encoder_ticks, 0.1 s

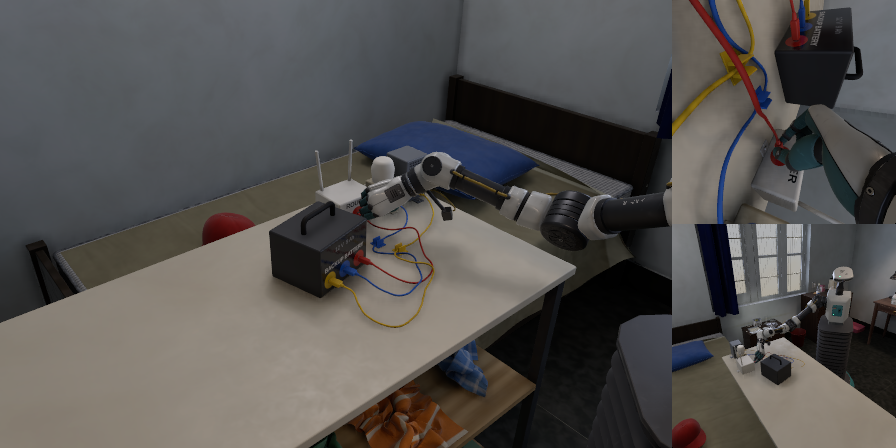R joints 44 40 62 61 -52 -96, 659 -561 38, 60 -45 -66, 60 80 0, 0, tips 18 38 124, 16 58 126, 7 45 62, -10 43 56, -22 42 51. Torso joints 244. Base. Camera 481 705 767, 17 -84 -51, -98 -19 -1
2545,2507,2751,2741,1453,961,0,18,38,124,16,58,126,7,45,62,-10,43,56,-22,42,51,244,0,0,2048

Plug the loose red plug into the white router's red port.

2564,2504,2723,2744,1454,941,0,19,69,109,23,26,109,7,45,62,-10,43,56,-22,42,52,244,0,0,2048
